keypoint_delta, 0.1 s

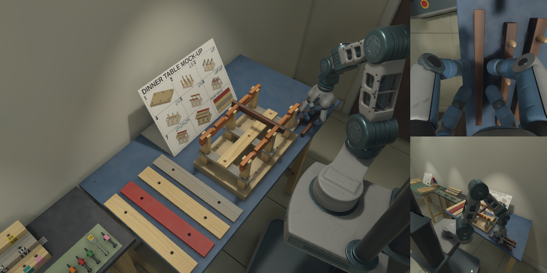R 451 1011 964, 0 100 0, -10 0 99, 39, tips 0 -29 157, 29 0 158, 0 29 158, -29 0 158. Base. Camera 1881, 0 76 65, 100 0 0

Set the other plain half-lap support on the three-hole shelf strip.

R498517500502500497503499506t500499500i500500500m500501500r500500500 B500500500
